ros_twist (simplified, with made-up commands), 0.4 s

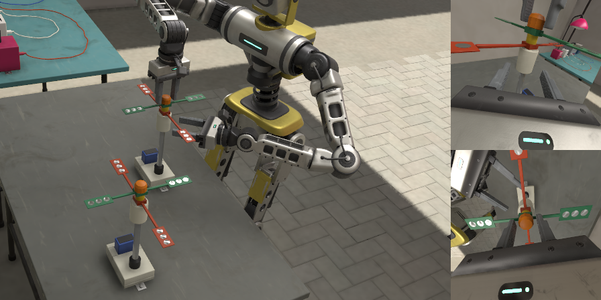R 444 -29 319, 0 0 -100, 99 -14 0, 42. L 418 14 230, 50 -86 -7, -86 -50 0, 62. Base. Camera 1427 948 1177, -65 -48 -59, -67 72 15

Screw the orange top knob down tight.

right_twist: {linear: {x: -0.001, y: 0.000, z: 0.000}, angular: {x: 0.01, y: 0.00, z: 2.02}}
right_gripper: {position: 0.042}
left_twist: {linear: {x: 0.023, y: -0.039, z: -0.002}, angular: {x: 0.00, y: 0.00, z: 0.00}}
left_gripper: {position: 0.062}
cmd_vel: {linear: {x: 0.000, y: 0.000}, angular: {z: 0.000}}
